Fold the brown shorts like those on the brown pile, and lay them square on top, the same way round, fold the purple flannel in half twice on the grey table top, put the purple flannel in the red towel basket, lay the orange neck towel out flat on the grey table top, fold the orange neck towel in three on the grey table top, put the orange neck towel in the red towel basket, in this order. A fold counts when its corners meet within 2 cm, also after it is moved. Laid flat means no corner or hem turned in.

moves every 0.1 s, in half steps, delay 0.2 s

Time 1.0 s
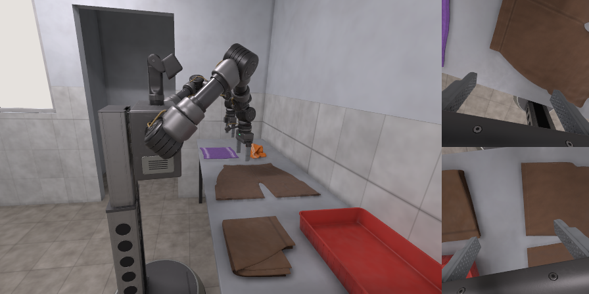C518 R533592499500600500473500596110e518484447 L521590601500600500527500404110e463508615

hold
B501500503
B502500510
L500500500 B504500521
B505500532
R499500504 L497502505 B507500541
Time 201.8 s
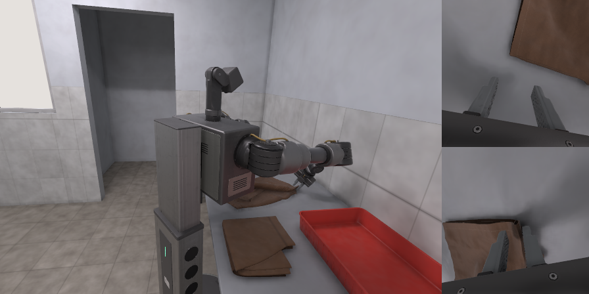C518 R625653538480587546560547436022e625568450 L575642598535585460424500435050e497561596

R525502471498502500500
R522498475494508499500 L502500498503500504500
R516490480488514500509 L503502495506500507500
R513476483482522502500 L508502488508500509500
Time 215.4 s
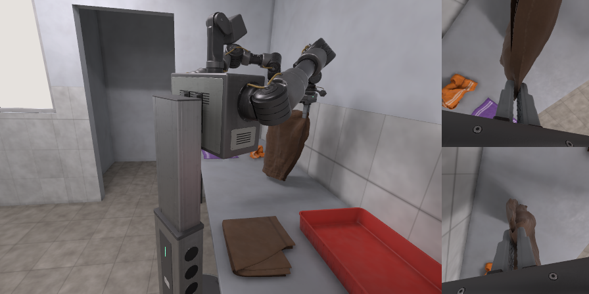C518 R620544536503600507425507435007e596473472 L584541579505600504425507435007e518467564

R498482500e506478499 L500482500e501478504
Le500492502
hold
hold
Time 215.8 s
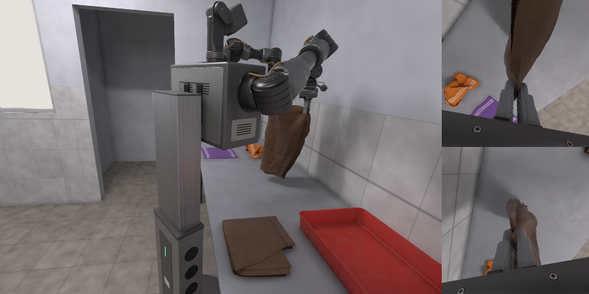C518 R620539536503600507425507435007e597466471 L584536579505600504425507435007e518460564

hold
hold
hold
hold
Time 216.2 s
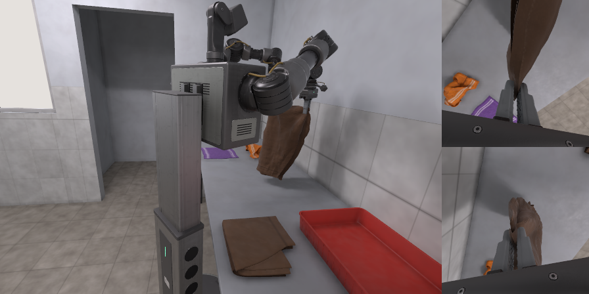C518 R620539536503600507425507435007e597466472 L584536579505600504425507435007e518460564

hold
hold
hold
hold
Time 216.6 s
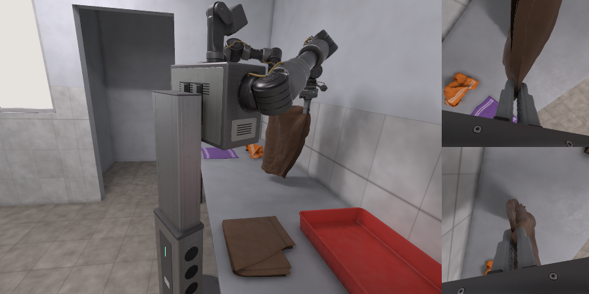C518 R620539536503600507425507435007e597466472 L584536579505600504425507435007e518460564

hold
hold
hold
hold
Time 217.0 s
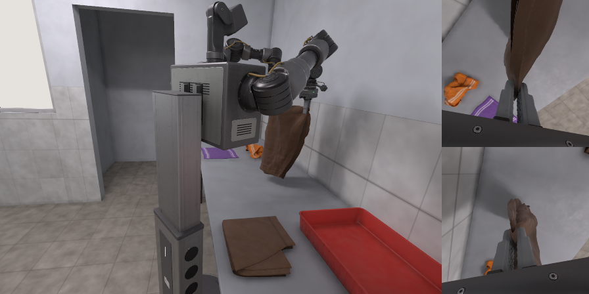C518 R620539536503600507425507435007e597466472 L584536579505600504425507435007e518460564

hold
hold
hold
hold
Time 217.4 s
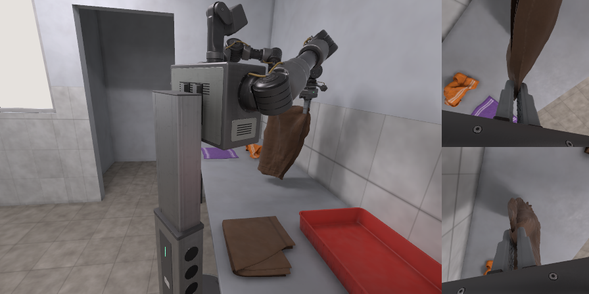C518 R620539536503600507425507435007e597466472 L584536579505600504425507435007e518460564

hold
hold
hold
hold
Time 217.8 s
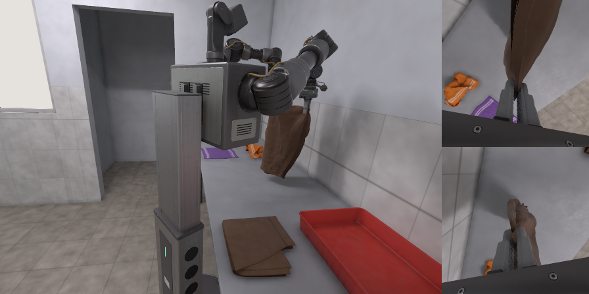C518 R620539536503600507425507435007e597466472 L584536579505600504425507435007e518460564

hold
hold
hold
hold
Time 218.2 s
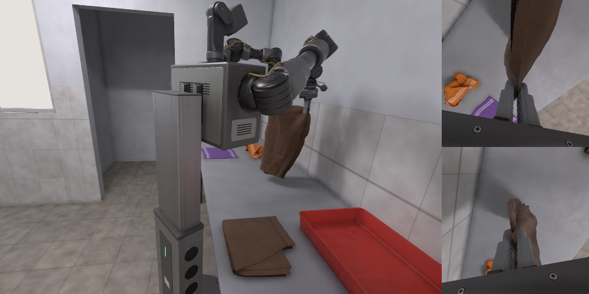C518 R620539536503600507425507435007e597466472 L584536579505600504425507435007e518460564

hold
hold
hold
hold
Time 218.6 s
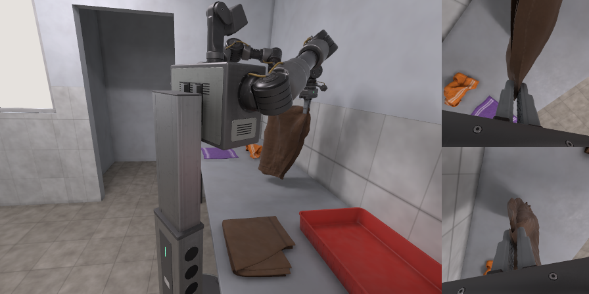C518 R620539536503600507425507435007e597466472 L584536579505600504425507435007e518460564

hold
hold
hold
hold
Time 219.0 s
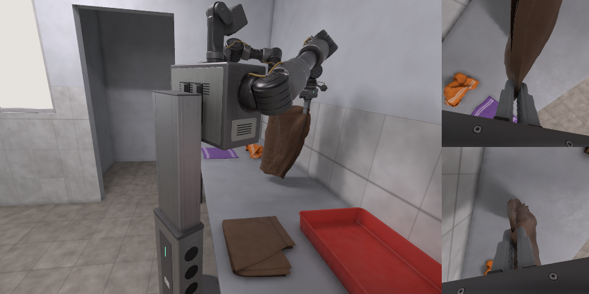C518 R620539536503600507425507435007e597466472 L584536579505600504425507435007e518460564

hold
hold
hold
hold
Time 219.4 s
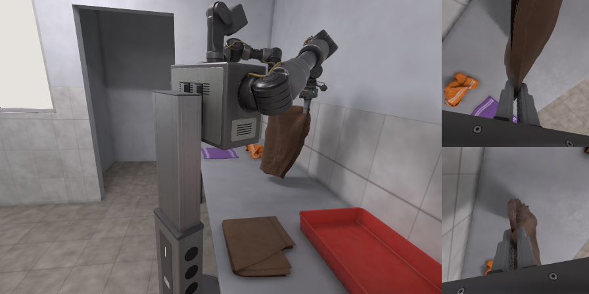C518 R620539536503600507425507435007e597466472 L584536579505600504425507435007e518460564

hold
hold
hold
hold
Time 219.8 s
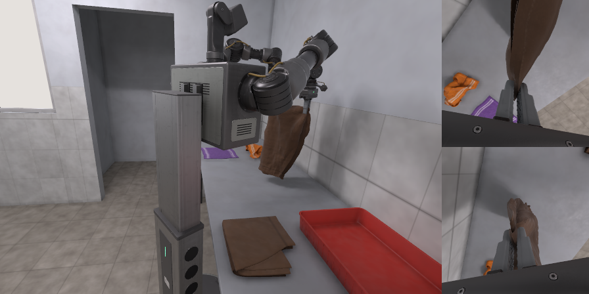C518 R620539536503600507425507435007e597466472 L584536579505600504425507435007e518460564

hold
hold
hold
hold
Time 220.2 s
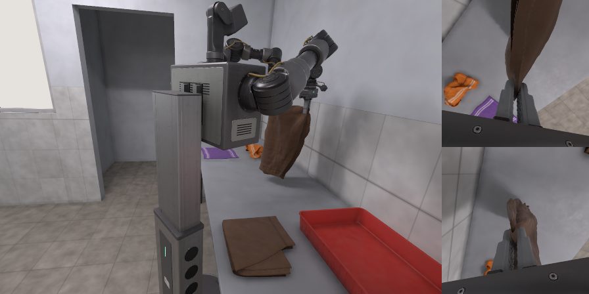C518 R620539536503600507425507435007e597466472 L584536579505600504425507435007e518460564

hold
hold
R502498502502502498500 L500498502502500500500
R505498505503502495500 L503498505504500497500
R509500513505500493500 L508498511505500495500
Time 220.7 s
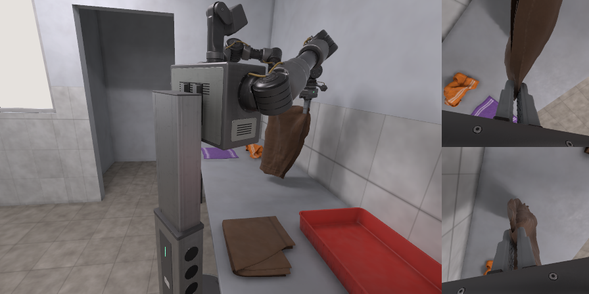C518 R620539536503600507425507435007e597466472 L584536579505600504425507435007e518460564

R512500518506500491500 L512500518508500490500
R518500527509500486500 L516500527512500487500
R521500533511500484500 L519502535513500485500
R526502540513500481500 L524502540515500483500
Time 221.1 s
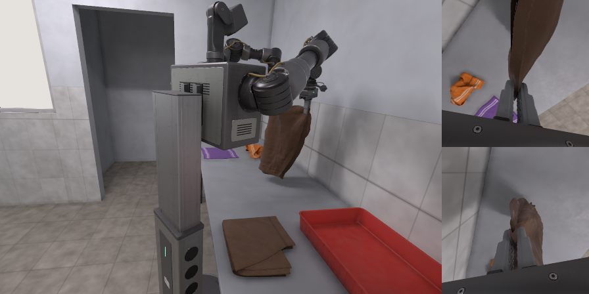C518 R623539539508599510425513436007e597467472 L586536582509599508425513435007e517460565

R531502541514502479500 L529502541516500480500
R531502543516502478500 L531502541516500480500
R531502543514500479500 L531502543514500481500
R529502541513500483500 L529502541513500485500
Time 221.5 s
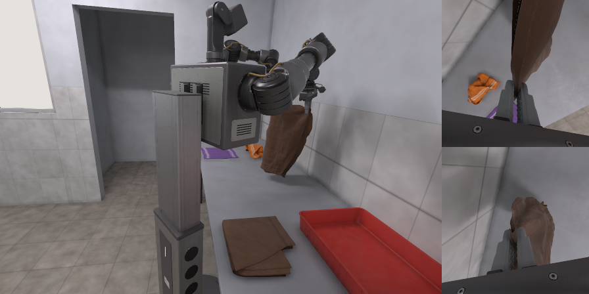C518 R628540547520596518427527438007e596468473 L591537590521596518427527437007e515462569

R529504541509500486500 L527504542512500487500
R529504541510500488500 L529506541510500488500
R529506541510500488500 L528506539510500488500
R530506537510500490500 L528504537510500490500
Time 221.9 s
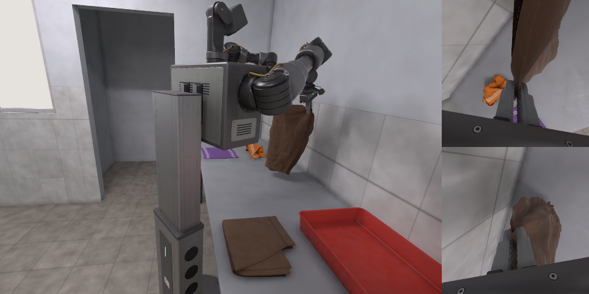C518 R633540555530592525430539440007e595472476 L596538598529592526430539440007e514464571

R525506534508500490500 L525506534509500492500
R522504526507500493500 L520504527507500493500
R515504522507500493500 L517502521505500493500
R511502514 L509502514505500495500
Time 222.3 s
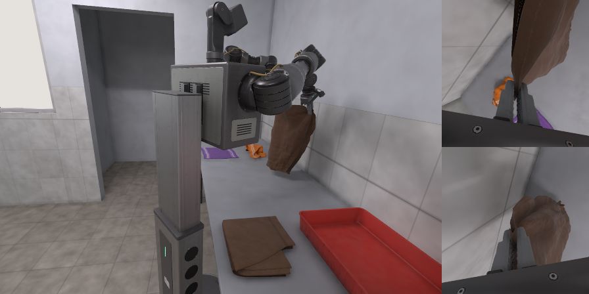C518 R639542562536588530433547442007e592477481 L602539605535589531433546442007e516468572

R506502509 L506502509
R505498503502500498500 L502498502502500498500
hold
hold
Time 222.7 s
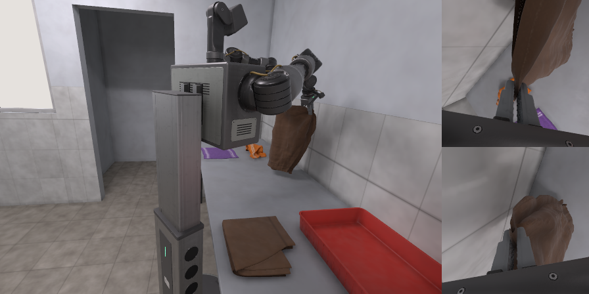C518 R641543565538587532434550443007e590481484 L604540608537587533434550443007e517470572

L500498498
hold
R498498500
hold
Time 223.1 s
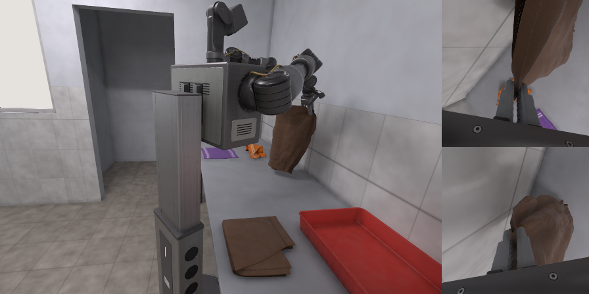C518 R641543565538586533434550444007e590481484 L604540608538587533434550443007e517470573

hold
hold
hold
hold
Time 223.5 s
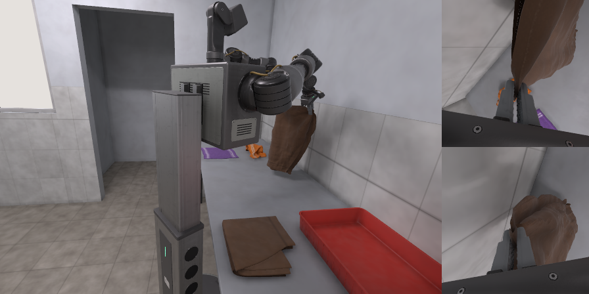C518 R641543565538586533434550444007e590481484 L604540608538587533434550443007e517470573

hold
hold
hold
hold
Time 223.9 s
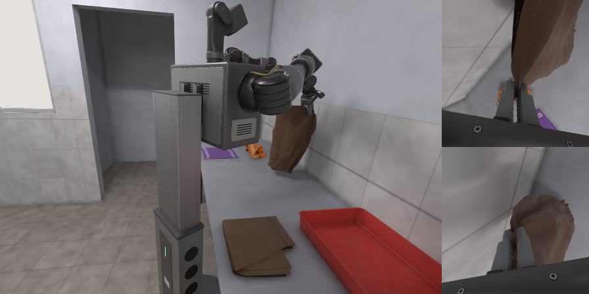C518 R641543565538586533434550444007e590481484 L604540608538587533434550443007e517470573

hold
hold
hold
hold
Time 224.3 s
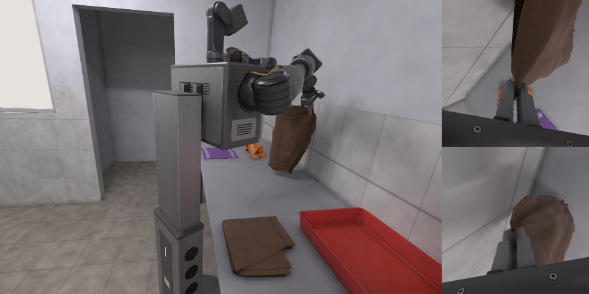C518 R641543565538586533434550444007e590481484 L604540608538587533434550443007e517470573

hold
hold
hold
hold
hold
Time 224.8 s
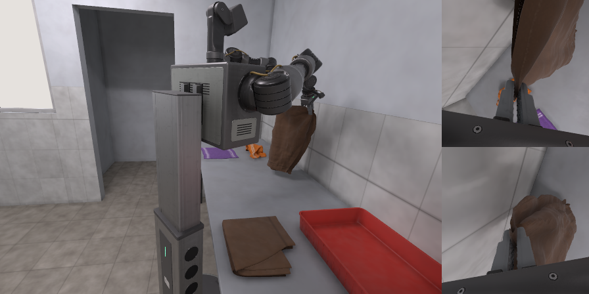C518 R641543565538586533434550444007e590481484 L604540608538587533434550443007e517470573

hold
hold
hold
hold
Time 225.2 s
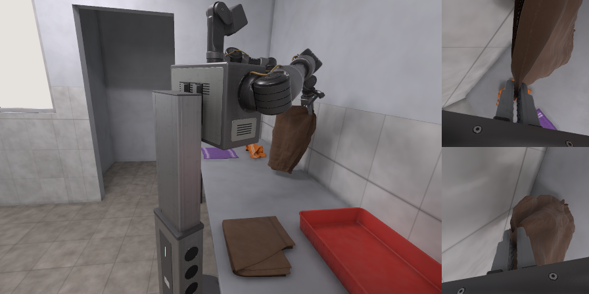C518 R641543565538586533434550444007e590481484 L604540608538587533434550443007e517470573

R498504498 L498502498
R495510497500500500500 L495510497
R491522494498500502500 L491522494498500502500
R486530491 L484530491
R478538484496500503500 L477536486496500503500
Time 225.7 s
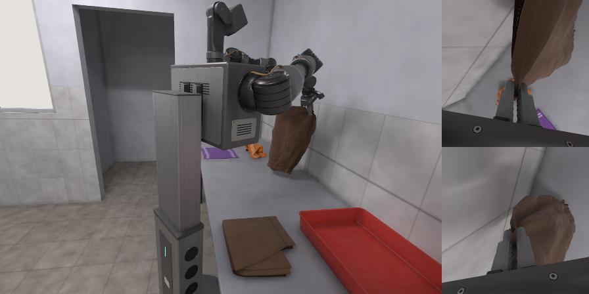C518 R640544565538587533434550444007e591481484 L603541608538587533434550443007e517471573

R469538480496500503500 L469536480496500503500
R460534473496500503500 L460532471497500505500
R452526467498500502500 L452526467
R447522458498500502500 L447522460498500502500
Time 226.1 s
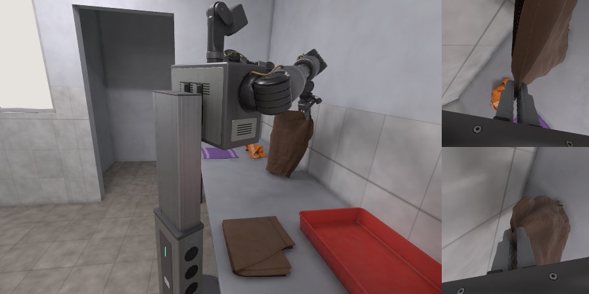C518 R636551562536588531433547442007e594481481 L599548605536588531433547442007e514472576

R444520454498500502500 L442520457
R441522453498500502500 L441522453496500503500
R442526455496500503500 L442528455
R444534456 L444536456
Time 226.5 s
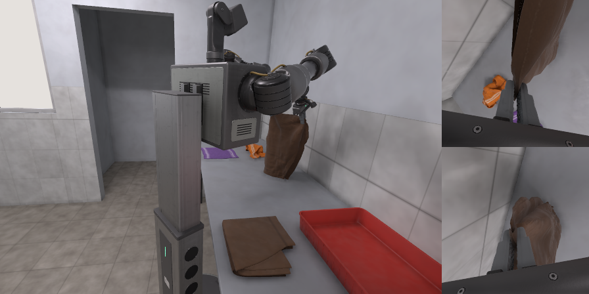C518 R626556554535589530433546442007e600478475 L589553597534589530433546442007e508472581

R447544458498500502500 L444542456498500502500
R446552456499500504500 L446550456
R446556454 L446556456496500503500
R446560454496500503500 L446562454e496522511
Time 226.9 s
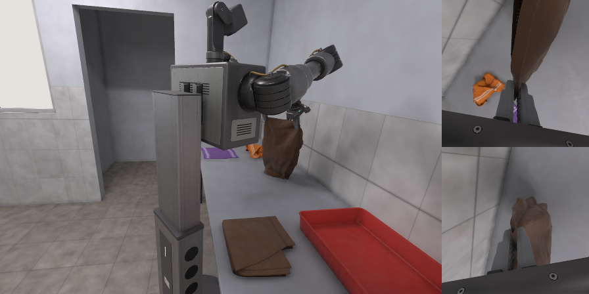C518 R615563546534590529432544441007e605478471 L578560588533590529432544441007e502473585

R446562456 L444562454498500502500
R446564456498500502500 L444564454499500504500
R448564455498500502500e504530507 L446564456
R450562457e498530513 L449562457
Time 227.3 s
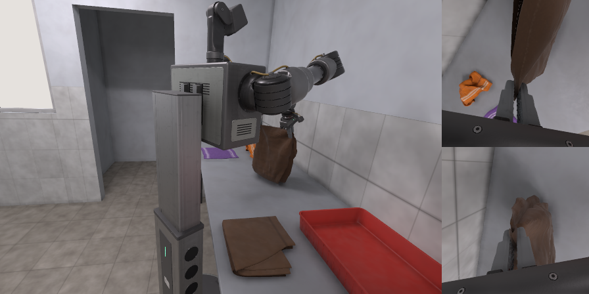C518 R605575537532591527431542441007e607484470 L567572580532591528431542441007e500477588

R450562457e495532515 L450562457
R449562457 L450560457
R449562457 L450562457
R451562459 L450562457
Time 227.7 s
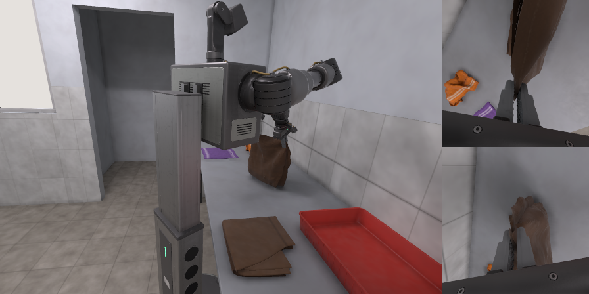C518 R595587529531591527431541441007e608490472 L557585571531591527431541440007e502484589

R453562460 L451564459e515570505
R458558464 L456558462e513568504
R463550467 L463552469
R473536477 L475536477
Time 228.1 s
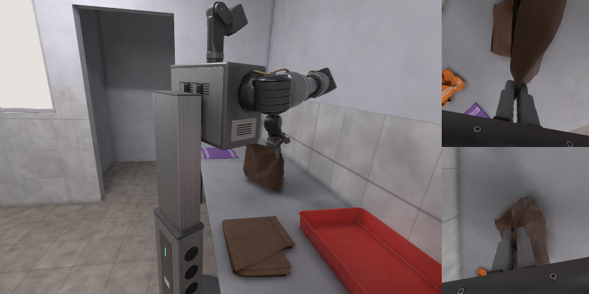C518 R586600521531591527431541441007e606499476 L548597563531591527431541440007e506494589

R482524483 L482524483
hold
hold
L500500500
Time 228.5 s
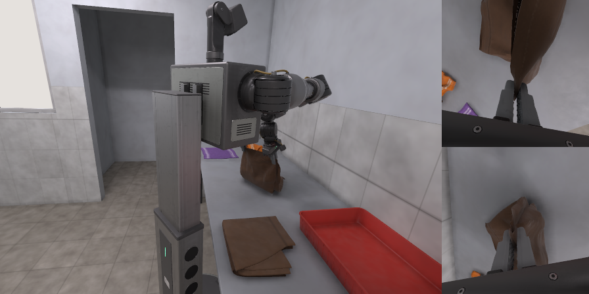C518 R581606517531591527431541440007e603506479 L543603559531591527431541440007e509503588

hold
hold
hold
hold
hold
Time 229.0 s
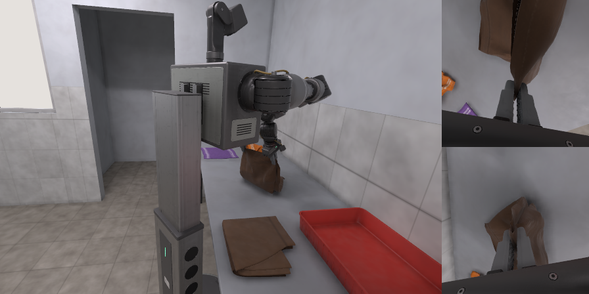C518 R581606517531591527431541440007e603506479 L543604559531591527431541440007e510504588

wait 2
R500500500
R502500502 L500500502 B499500500
R505500503 L505500503 B497500500
R507500505 L507498505 B495500500
R507498505 L507498507 B494500500
R509498506 L510498508 B493500500
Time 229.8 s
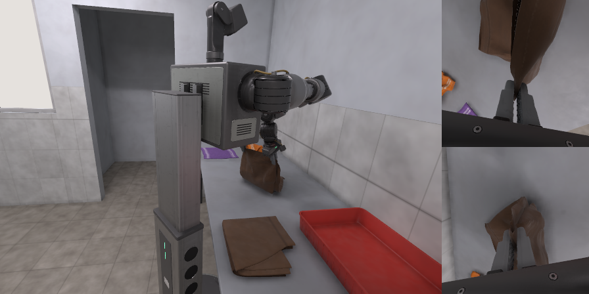C518 R581607517531591527431541440007e603506478 L543604559531591527431541440007e509504588

R514498509 L513500512 B492500500
R517500513 L517500513 B490500500
R519500514 L517498515 B489500500
R520498516 L519498514 B488500500
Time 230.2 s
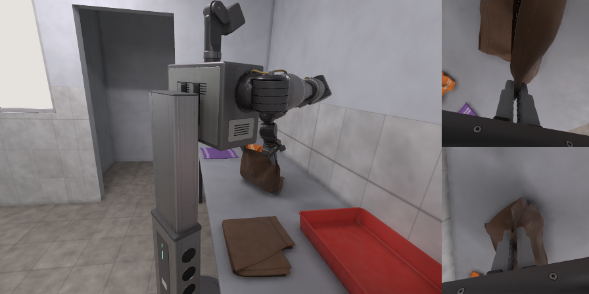C518 R581606516531591527431541440007e602506476 L543604559531591527431541440007e505504587

R520498516e505494493 L522498516 B487500500
R522498518e505496495 L524498518 B486500500
R524500520e504496497 L524498520 B485500500
R527498521 L525498522 B484500500
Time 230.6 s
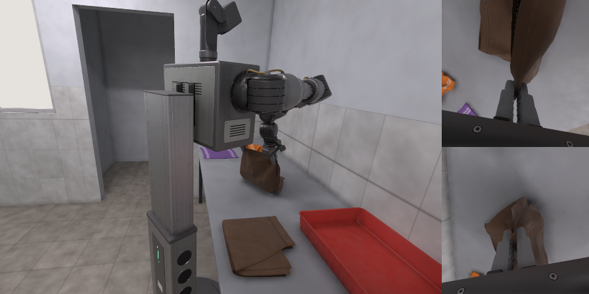C518 R581606516531591527431541440007e599506471 L543604559530591527431541440007e500504585

R529500521 L527500521 B483500500
R529498521 L527500521 B483500500
R527498521 L527498523 B483500500
R527498523 L527498523 B483500500
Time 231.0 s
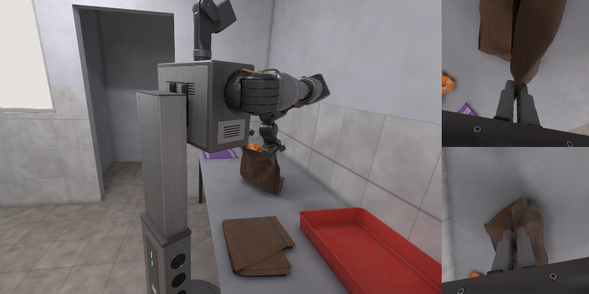C518 R581607516531591527431541440007e595505466 L543604559530591527431541440007e494504581

R529500523 L529498523e504498499 B483500500
R529500523 L529500523e505496497 B483500500
R529500523 L529500523 B483500500
R529498521 L527498521 B483500500
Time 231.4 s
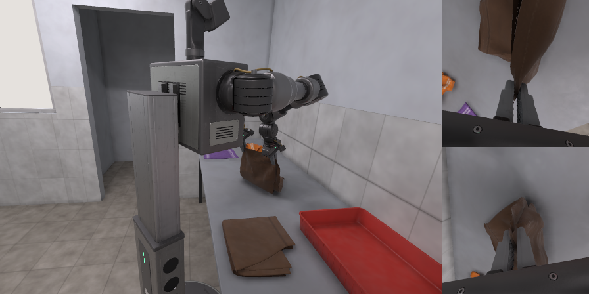C518 R580606516531591527431541440007e590506461 L543604559530591527431541440007e488504577

R527498521 L524498520 B484500500
R525498522 L527498521 B484500500
R524500520 L525500522 B485500500
R524498520 L524498520 B486500500
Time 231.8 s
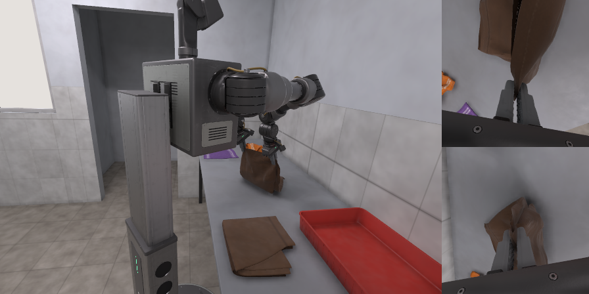C518 R580606516531591527431541440007e585507456 L543604558531591527431541440007e483504572

R524500518 L522500516 B487500500
R520500516 L522498516 B488500499
R517500515e495500505 L517498515 B489500499
R517498513e495496505 L517498513 B490500500
